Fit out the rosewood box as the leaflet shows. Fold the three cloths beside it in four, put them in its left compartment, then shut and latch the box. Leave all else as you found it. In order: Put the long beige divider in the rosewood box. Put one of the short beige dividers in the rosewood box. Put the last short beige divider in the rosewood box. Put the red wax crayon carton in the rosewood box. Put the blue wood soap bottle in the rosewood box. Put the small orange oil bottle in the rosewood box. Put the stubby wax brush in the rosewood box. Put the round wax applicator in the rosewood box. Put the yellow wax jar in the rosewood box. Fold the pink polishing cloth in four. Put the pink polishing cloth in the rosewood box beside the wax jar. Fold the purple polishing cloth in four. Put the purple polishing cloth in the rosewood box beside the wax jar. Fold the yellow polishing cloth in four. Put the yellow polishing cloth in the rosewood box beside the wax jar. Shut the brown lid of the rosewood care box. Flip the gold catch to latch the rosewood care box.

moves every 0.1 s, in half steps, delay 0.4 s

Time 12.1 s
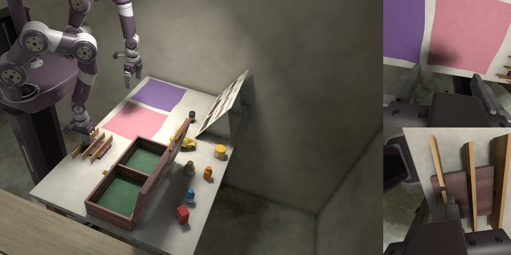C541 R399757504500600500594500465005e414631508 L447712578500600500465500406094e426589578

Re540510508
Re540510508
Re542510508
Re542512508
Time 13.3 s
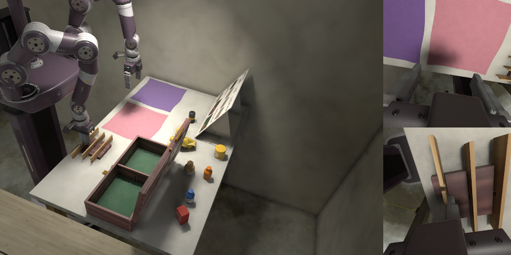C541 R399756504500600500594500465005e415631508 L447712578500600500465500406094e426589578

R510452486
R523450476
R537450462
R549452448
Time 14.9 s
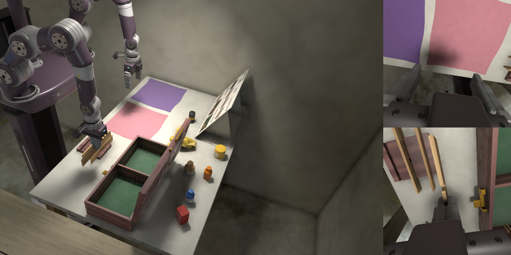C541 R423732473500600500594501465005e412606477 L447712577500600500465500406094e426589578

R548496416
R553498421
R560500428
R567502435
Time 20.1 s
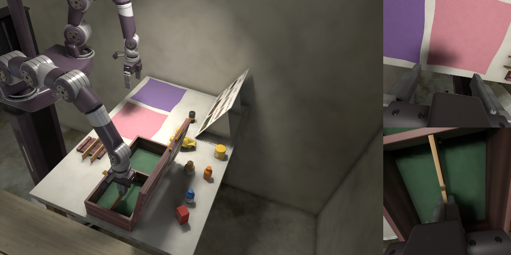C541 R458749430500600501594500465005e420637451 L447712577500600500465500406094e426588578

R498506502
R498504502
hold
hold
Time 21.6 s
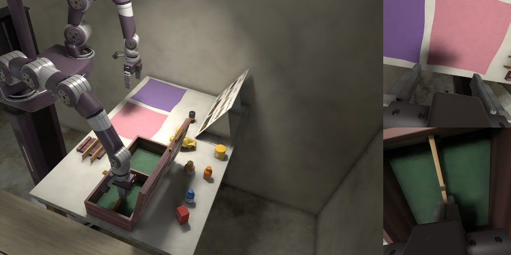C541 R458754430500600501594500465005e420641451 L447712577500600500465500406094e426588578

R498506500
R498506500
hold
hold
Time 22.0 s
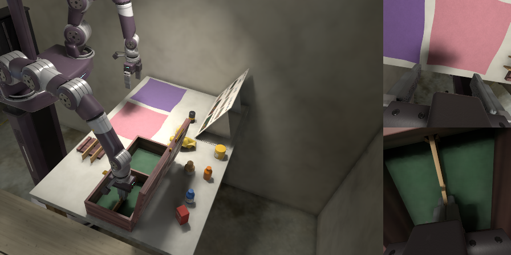C541 R458757430500600501594500465005e420644451 L447712577500600500465500406094e426588578

R498508500
hold
hold
R498506500
hold
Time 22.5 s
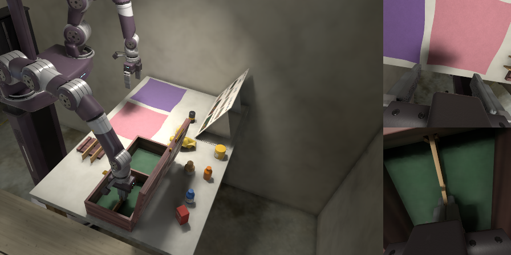C541 R458757430500600501594500465005e420645451 L447712577500600500465500406094e426588578

R498502500
R498500500
R498498500
R498496500
R498494500
hold
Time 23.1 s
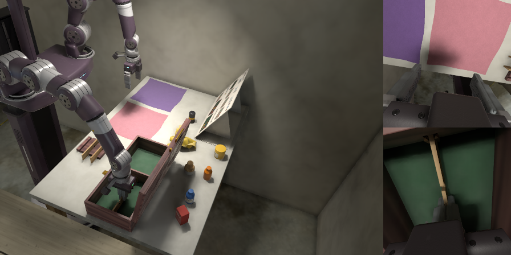C541 R458757430500600501594500465005e420645451 L447712577500600500465500406094e426589578

hold
R498496500
hold
hold
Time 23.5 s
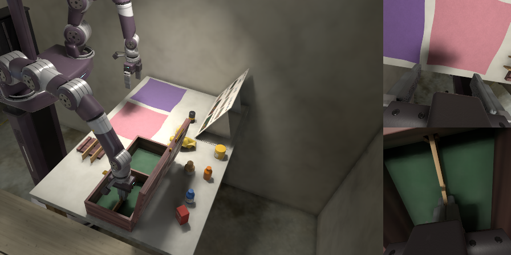C541 R458756430500600501594500465005e420645451 L447712577500600500465500406094e426588578

R498500502
R498502502
R498504500
R498506500
R498508500
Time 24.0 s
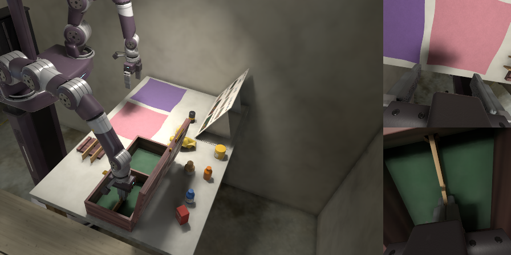C541 R458756430500600501594500465005e420644451 L447712577500600500465500406094e426588578

R498512500
R498514500
R498516500
hold
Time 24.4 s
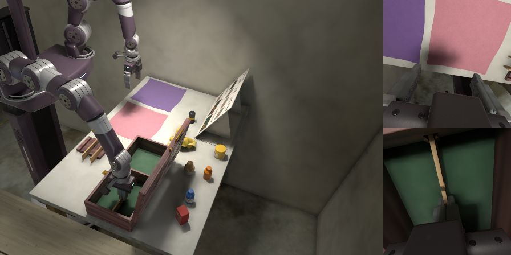C541 R458757430500600501594500465005e420645451 L447712577500600500465500406094e426588578

hold
hold
R498512500
R498510500
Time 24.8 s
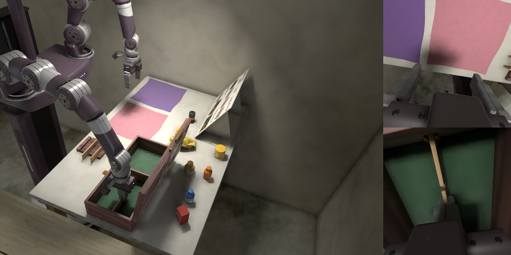C541 R458757430500600501594500465005e420646451 L447712578500600499465500406094e426589578

R498506500
R498502500
R498498500
R498496500
R498494500
hold
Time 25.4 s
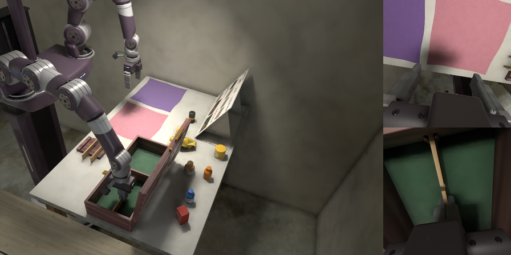C541 R458757430500600501594500465005e420645451 L447712577500600500465500406094e426589578

hold
hold
hold
R498500502
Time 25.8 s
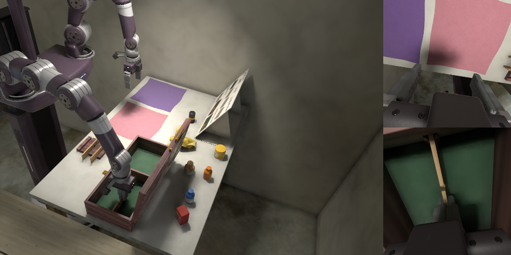C541 R458756430500600501594500465005e420645451 L447712577500600500465500406094e426588578

R498502502
R498504502
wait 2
R498502500
hold
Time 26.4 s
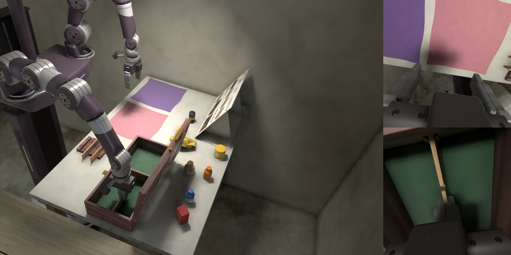C541 R458757430500600501594500465005e420645451 L447712577500600500465500406094e426588578

hold
R498502500500500500525
hold
hold
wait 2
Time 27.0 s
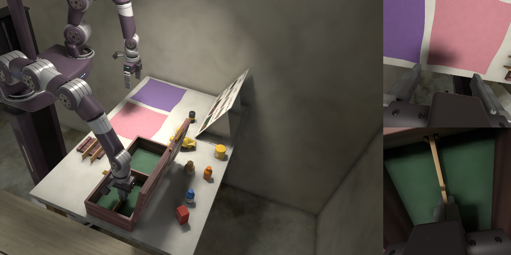C541 R458757430500600501594500465005e420645451 L447712577500600500465500406094e426588578

hold
R498492502
R498484502
R498472500
R498460500
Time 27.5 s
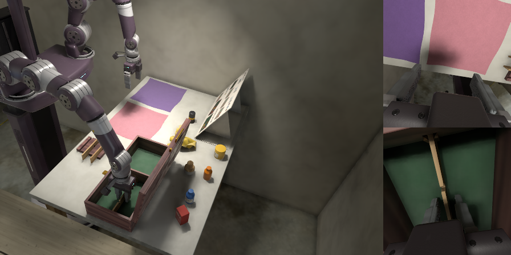C541 R458757430500600501594500465030e420645451 L447712577500600500465500406094e426588578

R496450503
R495446505
R493440507
R492440511
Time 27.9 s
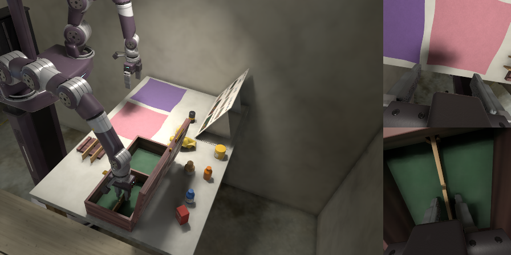C541 R458755430500600501594500465030e420643451 L447712577500600500465500406094e426588578

R492452511
R493468507
R497482505
hold
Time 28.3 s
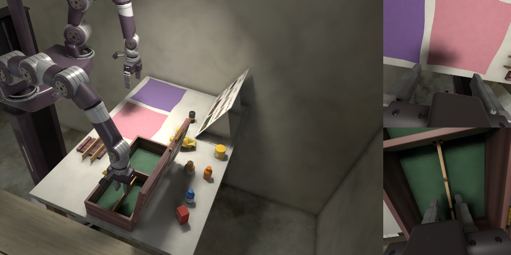C541 R458744431500600501594500465030e419632452 L447712577500600500465500406094e426588578

hold
hold
R489498510
R479498521
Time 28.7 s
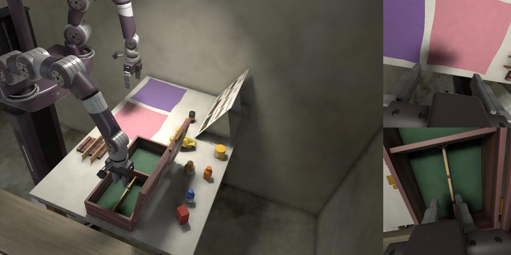C541 R457736432500600501594500465030e417625454 L447712577500600500465500406094e426588578

R466498542
R452496558
R441496567
R438496572
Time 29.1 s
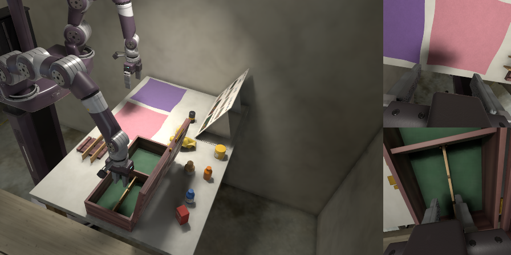C541 R456736433500600501594500465030e417625454 L447712577500600500465500406094e426588578

R438498574
R439500576
R441504576
R441508578
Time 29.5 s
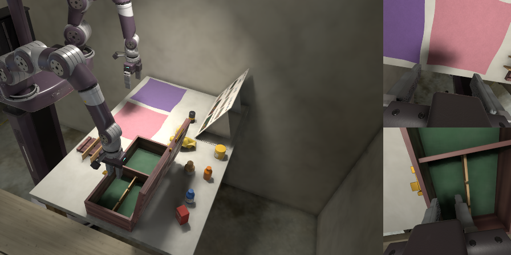C541 R447736443500600500594500465030e416618459 L447712577500600500465500406094e426588578

R443510577
R445512577e498504551 Le502500500
R445514577
R445516579
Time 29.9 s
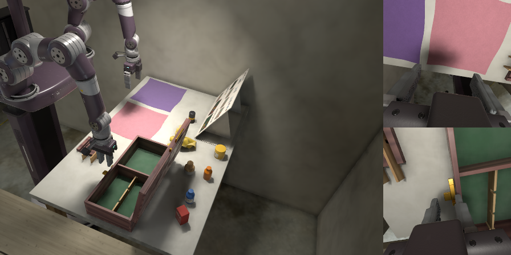C541 R435736459500600500594500465030e415612466 L447712577500600500465500406094e426588578

R447514577
R448516574
R451524566
R458532555
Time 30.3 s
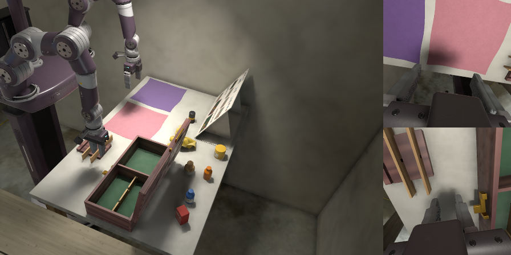C541 R423739475500600500594500465030e415612477 L447712577500600500465500406094e426588578

R471540537
R483546521
R491546509
R496540503
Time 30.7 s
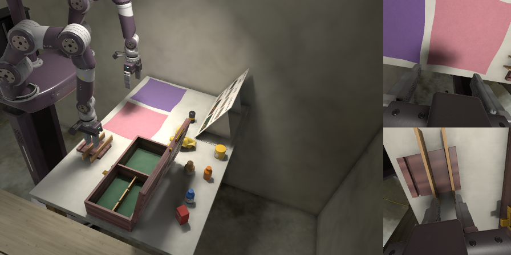C541 R412743490500600500594500465030e413616490 L447712578500600500465500406094e426588578

R498528500
R498516500
R498506500e346508487
Re346504487
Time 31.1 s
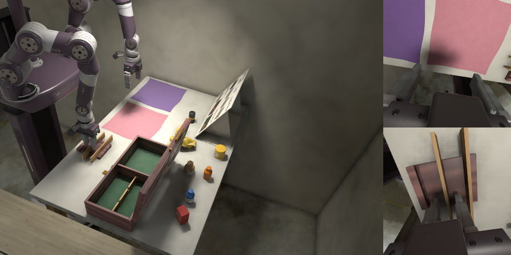C541 R408752495500600500594500465030e417625496 L447712578500600500465500406094e426588578

R500500498
Re344502487
Re345500489
Re345500489
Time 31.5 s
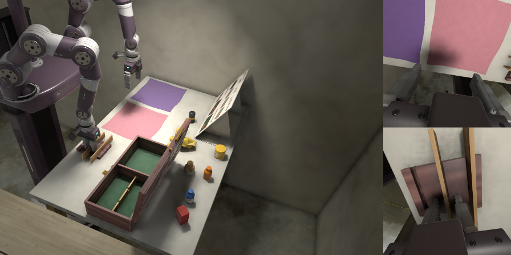C541 R408757496500600500594500465030e418630496 L447712577500600500465500406094e426588578

R498498500e345500489
hold
hold
R498498500500500500470
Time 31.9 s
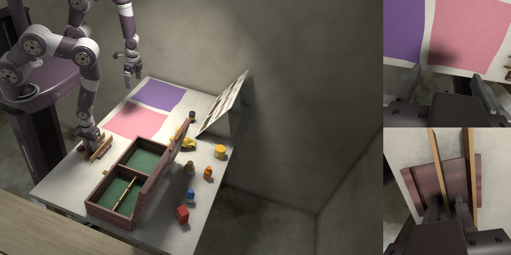C541 R408757495500600500594500465030e418630496 L447712577500600500465500406094e426588578

hold
hold
hold
hold
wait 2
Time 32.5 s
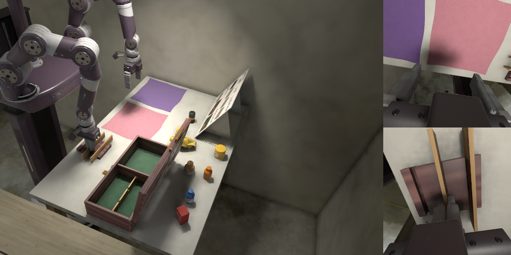C541 R408757496500600500594500465005e418630496 L447712577500600500465500406094e426588578

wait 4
Re520504501 Le498500500
Re533506501 Le496500501
Re533508501 Le496500501
hold
hold
hold
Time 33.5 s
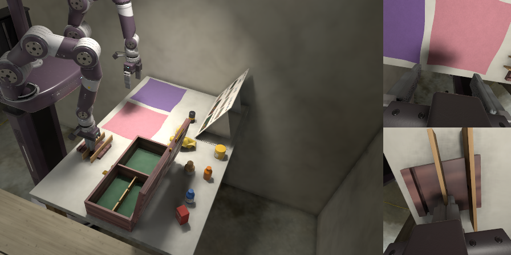C541 R408756496500600500594501465005e419630496 L447712577500600500465500406094e426589578

hold
hold
R498496498
R498490498
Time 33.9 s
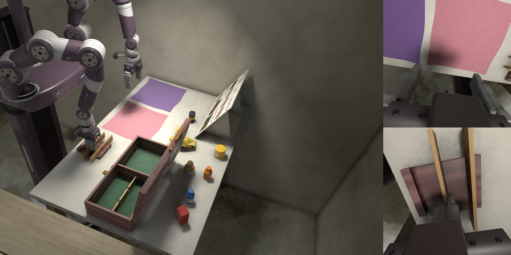C541 R408757496500600500594500465005e423631496 L447712577500600500465500406094e426589578

R498480500
R498470500
R498458498500502500500
R499452496500506500500
R504452489500512500500
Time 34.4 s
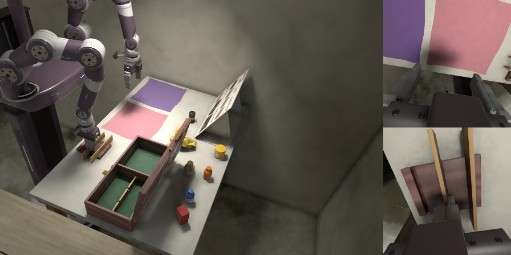C541 R408756495500600500594500465005e423630496 L447712577500600500465500406094e426589578

R509454480500518500500
R513462468500526500500
R516470457500532500500
R517474451500534502500
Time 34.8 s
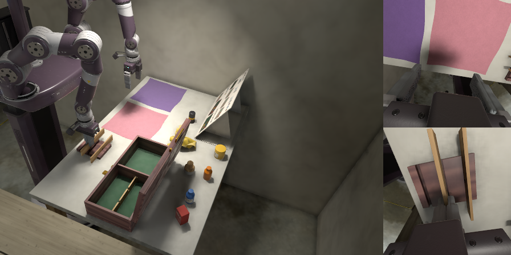C541 R408748495500600500593500463005e421622496 L447712578500600500465500406094e426589578

R519474451500534500500
R519474451498534500500
R519476451498536500500
R521476452500536500500
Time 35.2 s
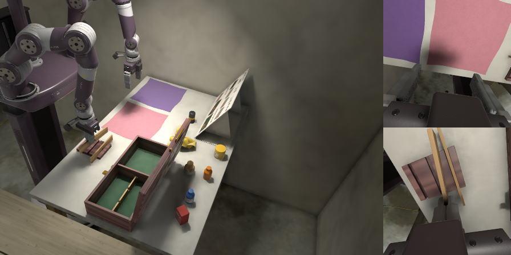C541 R411740489500600501585500448005e417613488 L447712577500600499465499406094e426589578

R521478450500536500500
R525484448500536500500
R525490448500534500500
R522494456500526500500
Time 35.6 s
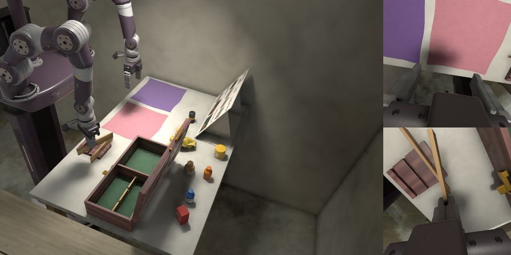C541 R416735479500600501569501428005e414608479 L447712577500600500465500406094e426589578

R515494467500520498500
R513496476500516498500
R511498478502514498500
R512498474500516500500
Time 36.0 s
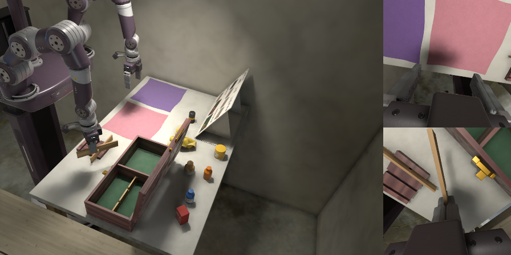C541 R420732468500600500549500413005e412605471 L447712577500600500465500406094e426589578

R518496459500524500500
R523496448500532500500
R528496441500536498500
R526498442498536498500
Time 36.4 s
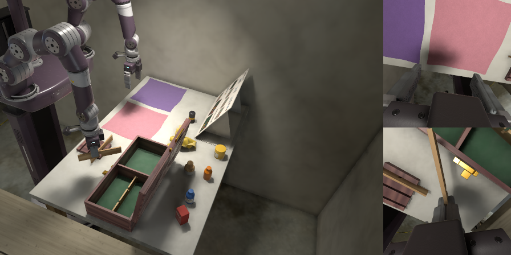C541 R424731462500600500537500407005e411605467 L447712577500600500465500406094e426589578

R528496443498534498500
R526496446500534500500
R528496445500534500500
R530498447500532500500
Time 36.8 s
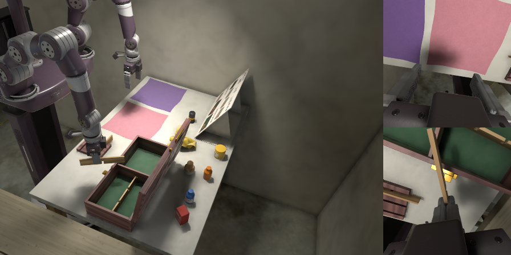C541 R429731453500600501517501401005e410607461 L447712577500600500465500406094e426589578

R533500451498526498500
R534502455498522498500
R536504458500518498500
R537504462500516500500
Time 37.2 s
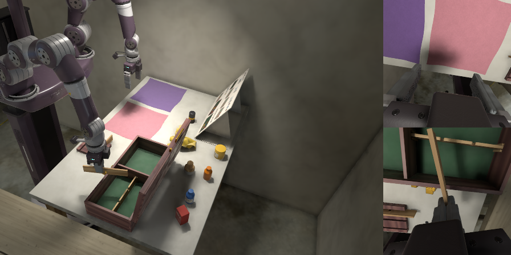C541 R435731441500600501491501400005e410610455 L447712577500600500465500406094e426589578

R535506464500514500500
R530508469498512498500
R521512479498508498500
R512512486500506498500
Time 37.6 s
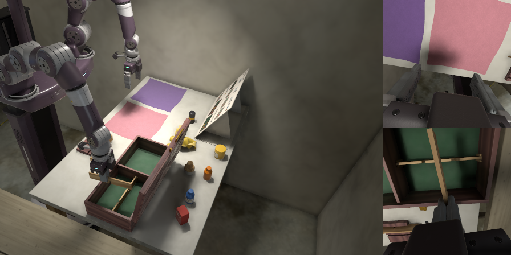C541 R443732431500600500474501403005e411615451 L447712577500600500465500406094e426589578

R505510495
R500508500
hold
hold
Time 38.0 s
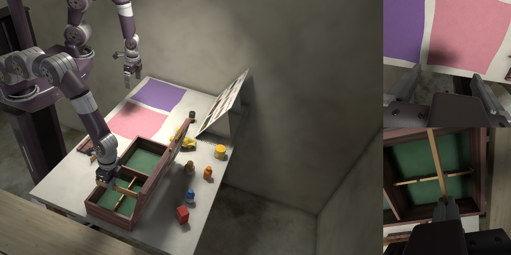C541 R449734424500600500466500406005e413621449 L447712577500600500465500406094e425589578

hold
hold
R500500500
R500504500
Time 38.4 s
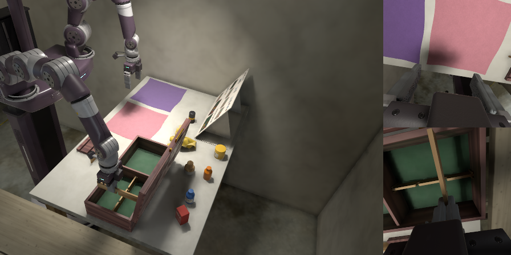C541 R450736424501600500465501406005e413624448 L447712577500600500465500406094e425589578

R500506502
R500508502
R498508500
R498506500
R498504500
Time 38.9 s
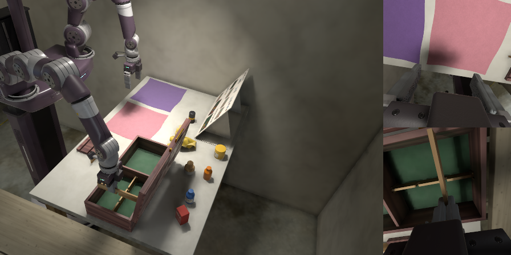C541 R450737424501600501465501406005e414624448 L447712577500600500465500406094e426589578

hold
hold
hold
R498502502
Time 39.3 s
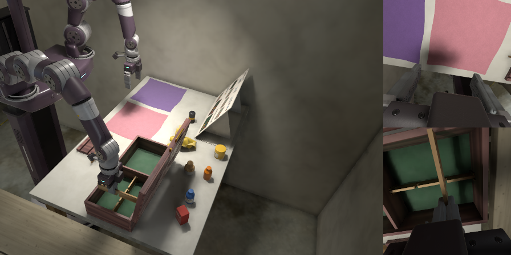C541 R450739424501600500465501406005e414626448 L447712577500600500465500406094e426589578

R498506502
R498512500
R498516500
R498522500
R498524500
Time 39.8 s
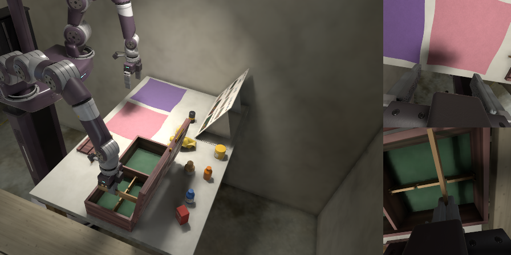C541 R450739424501600500465501406005e414626448 L447712577500600500465500406094e426589578

R498524500
R498522502
R498522502
R500520500
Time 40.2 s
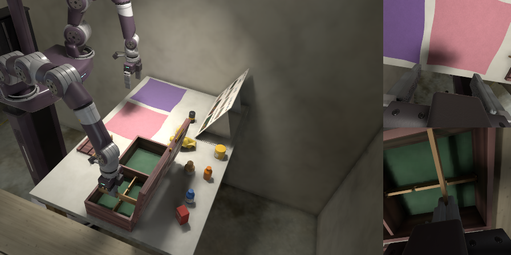C541 R450744424500600501465501406005e415630447 L447712577500600500465500406094e426589578

R498516500
R498508500
hold
R498500502
